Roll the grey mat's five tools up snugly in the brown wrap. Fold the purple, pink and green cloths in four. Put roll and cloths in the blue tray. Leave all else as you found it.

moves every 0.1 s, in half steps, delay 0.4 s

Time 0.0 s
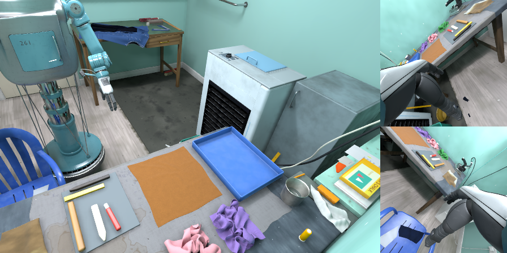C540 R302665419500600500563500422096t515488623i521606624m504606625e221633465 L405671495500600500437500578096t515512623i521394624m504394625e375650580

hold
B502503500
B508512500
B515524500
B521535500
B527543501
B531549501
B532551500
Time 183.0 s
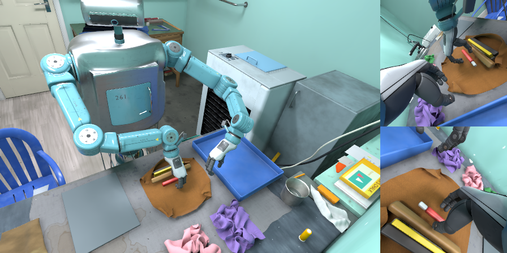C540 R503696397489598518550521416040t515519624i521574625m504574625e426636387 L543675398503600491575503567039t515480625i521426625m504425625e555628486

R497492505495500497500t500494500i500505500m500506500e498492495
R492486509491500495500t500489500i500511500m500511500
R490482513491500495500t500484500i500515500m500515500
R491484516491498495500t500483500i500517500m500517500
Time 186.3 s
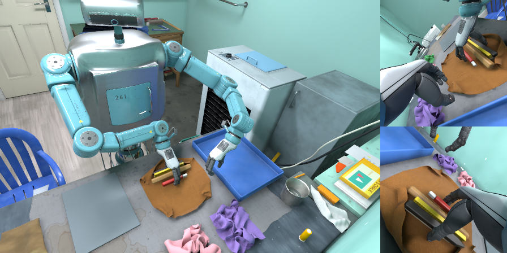C540 R497700406501600499552499415085t515498625i521597626m504599626e423640388 L543675398503600491575503567039t515480625i521426625m504425625e555628486

Rt500503500i500499500m500499500
R502500497t500503500i500498500m500499500
R502500497t500500499i500500499
R502500497t500503500i500499500m500498500
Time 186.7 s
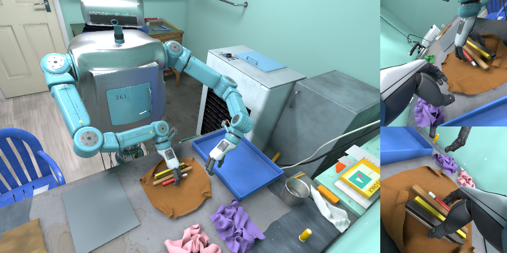C540 R498700405501600499552499415078t515502626i521594626m504596626e423640388 L543675398503600491575503567039t515480625i521426625m504425625e555628486

R502500497t500501500
R502500497t500503500i500498500m500498500
R504500497t500501500i500499500m500499500
R504500497t500502500i500499500
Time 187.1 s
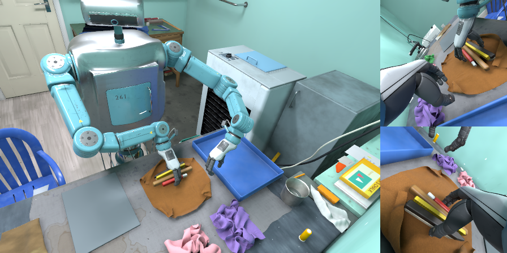C540 R498699404501600499552499415074t515504625i521592626m504595626e423640388 L543675398503600491575503567039t515480625i521426625m504425625e555628486

Rt500504500i500497500m500497500
R501500498
Rt500504500i500497500
Rt500504500i500497500m500497500
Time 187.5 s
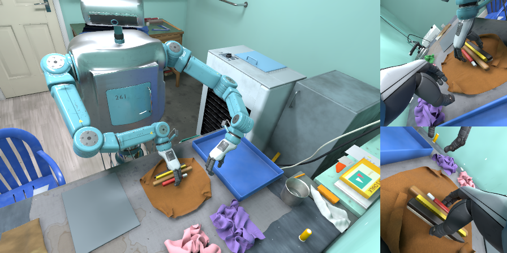C540 R499700404501600499552499415070t515506625i521590626m504593626e423640388 L543675398503600491575503567039t515480625i521426625m504425625e555628486

Rt500504500i500497500
Rt500505499i500497499m500497499
Ri500497499m500497499
Rt500506499i500496500m500495500
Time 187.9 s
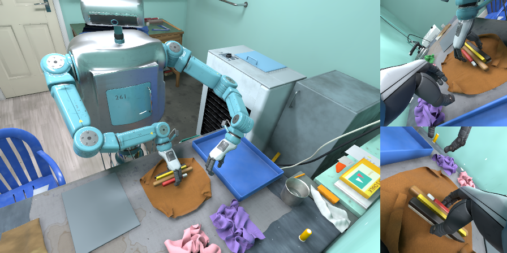C540 R499700404501600499552499415065t515509625i521588626m504590626e423640388 L543675398503600491575503567039t515480625i521426625m504425625e555628486

Rt500495500i500501500m500499501
Rt500487500i500508500m500506501
Rt500480499i500515499m500513500
Rt500487499i500511499m500510499
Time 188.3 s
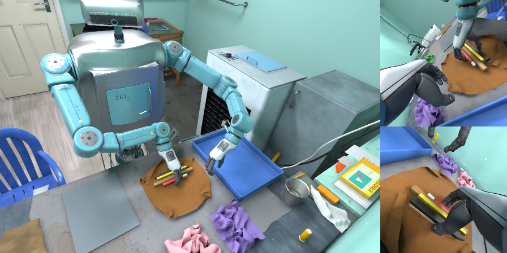C540 R499700404501600499552499415057t515513625i521584625m504586625e423640388 L543675398503600491575503567039t515480625i521426625m504425625e555628486

Rt500495500i500504500
Rt500501500m500501500
hold
hold
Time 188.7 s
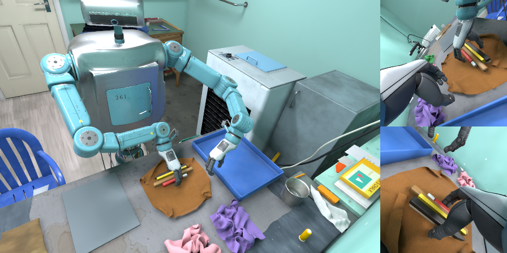C540 R499700404501600499552499415076t515501625i521592626m504592626e423640388 L543675398503600491575503567039t515480625i521426625m504425625e555628486

R500488500
R500476500
R501470498
R498468499t500503500i500498500m500497500e504482489 L499500502500498500500t500502500i500498500m500498500
R493464501499496502500t500509500i500492500m500492500 L491502511503494502500t500506500i500495500m500495500
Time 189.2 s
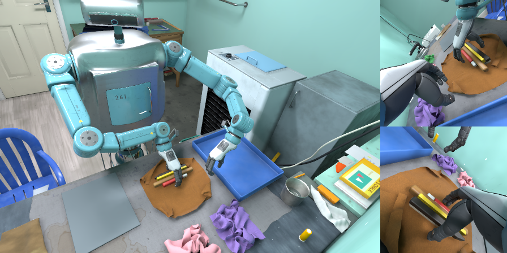C540 R499699404501600499552499415084t515497624i521597625m504597625e423640388 L543675398503600491575503567039t515480625i521426625m504425625e555628486

R487462502499490502500t500513500i500489500m500488500 L484502525508490502500t500505500
R476464505502480501500t500512500i500489500m500488500 L470504545511482504500
R468468507502472501500t500501500i501500500m500499500 L460506563510476506500
R460478510502468501500t500505500i500497500m500499500 L451508571507470504500
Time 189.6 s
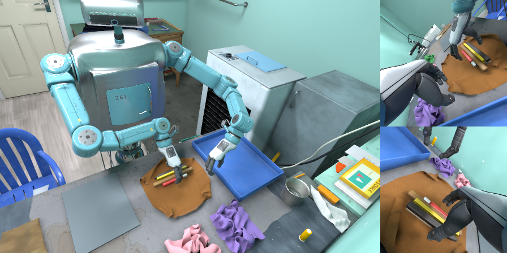C540 R499694403501600499552499415083t515498624i521596626m504596625e424637386 L543675398503600491574504567040t515481625i521425625m504425625e555628486

R457488510500468500500t500501500m500497500 L448512572503468502500
R454496513500466500500t500504500i500496500m500495500e450482470 L441514568502466501500
R450498515502466501500t500503500i500495500m500495500 L435514562501466503500
R449498517502466501500t500504500i500498500m500499500 L428516558501466503500
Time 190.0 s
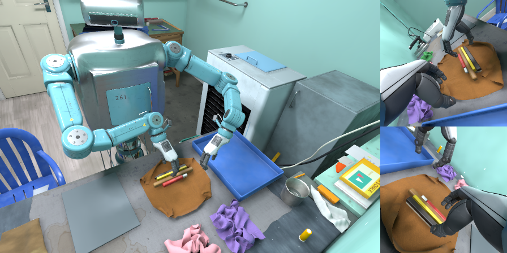C540 R493686405500600500566500424061t515509624i521586626m504585625e419633381 L536677409501600499563500577049t515485625i521421625m504421626e557628495

R449500517500466500500t500501500i500499500m500499500 L425518552502466501500
R449500517500468500500t500502500i500498500m500498500 L427518544500466500500
R451500518502470501500t500499500i500499500m500499500 L431516537499468502500
R459500516501476503500 L443514528499474502500
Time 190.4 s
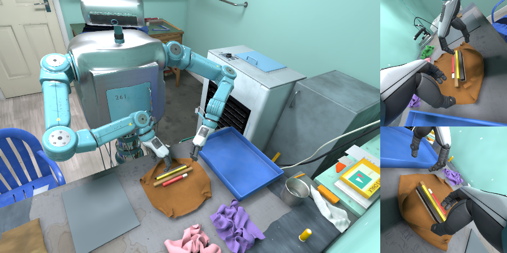C540 R485684407500600500580500440053t515513624i521582626m504581626e409630374 L525679421501600500545500589049t515485625i521421625m504421626e558626510

R470500513500482500500t500499500 L458510518500482500500
R484500507500490500500 L477506508500490500500
hold
hold
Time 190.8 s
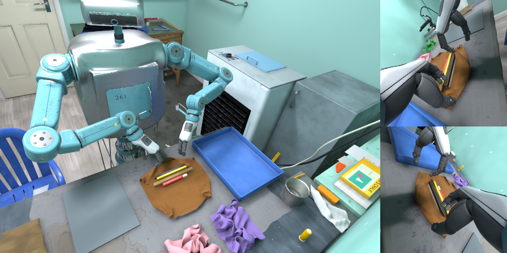C540 R473684412500600500593500463049t515515624i521579626m504579626e397628370 L508683432500600500520500598049t515485625i521421625m504421626e555631516

hold
L500500500
R503500499t500498500i500503500m500503500e506494497 L503500499
R516500495500508500500t500492500i500508500m500509500 L515494494500508500500
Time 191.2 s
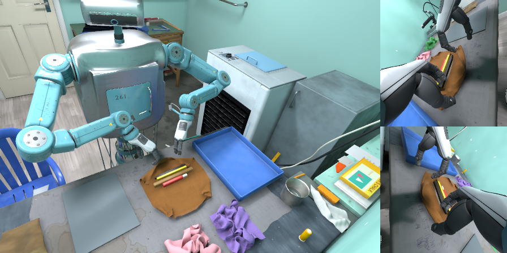C540 R470684413500600500595500469050t515514624i521579626m504579626e394627370 L504684434500600500514500599049t515485625i521421625m504421626e553636516

R531500490500516500500t500487500i500513500m500513500 L533488486500516500500
R546500484500526500500t500488500i500512500m500512500 L550482476500522500500
R555500483500532500500 L563480466500528500500
R558500482500536500500 L568480456500530500500
R558500482500536500500 L571482448500532500500
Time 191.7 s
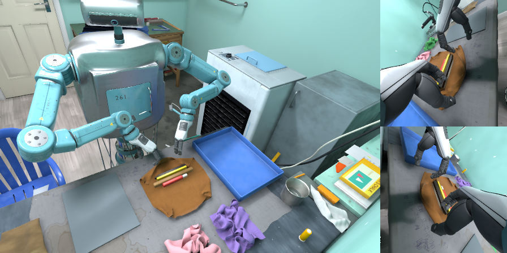C540 R471684412500600500594500467056t515512624i521583626m504583626e395626369 L505684433500600500516500599049t515485625i521421625m504421626e553635516

R553500484500534500500e555508524 L565486445500530500500
R546500487498532499500e551504524 L557492443498528499500
R538504489498530499500 L549498445497526498500
R531506490498526499500 L546500448493524496500
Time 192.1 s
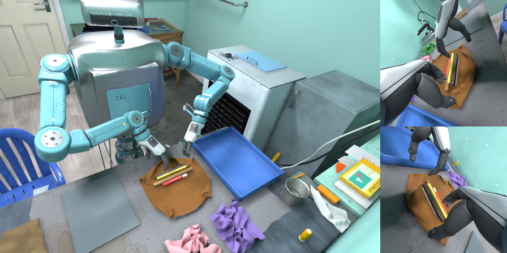C540 R480684409500600500587500450079t515500625i521594626m504594626e406629373 L515680428500600500532500595049t515485625i521421625m504421626e557628514

R528510491498524499500 L543500448491522492500
R525514493498522499500 L540500449489520491500e498502460
R524520495498520499500 L536500452486518492500
R522526494501518498500 L533500457488516493500
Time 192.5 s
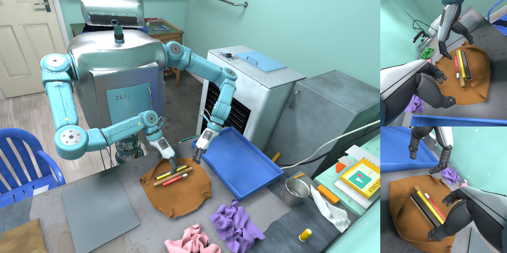C540 R492685406500600500570500429080t515499624i521595626m504595626e417631378 L530678415500600499553501585049t515485625i521421625m504421626e558627504

R514530496 L522500473491510495500
R505530498500504500500 L509500489
R502530501
R502530501498500499500e501508507
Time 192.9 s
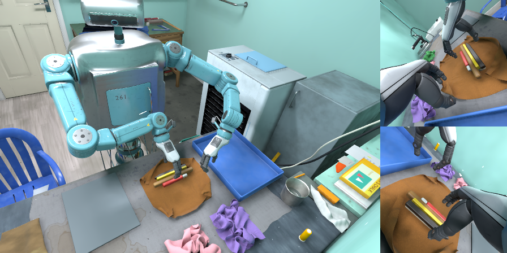C540 R497688404500600499557499418080t515499624i521595626m504595626e423634383 L538678404504599491565504576049t515485625i521421625m504421626e557628495

R500530500e499506506
R500528500e499508506
R500518500
hold
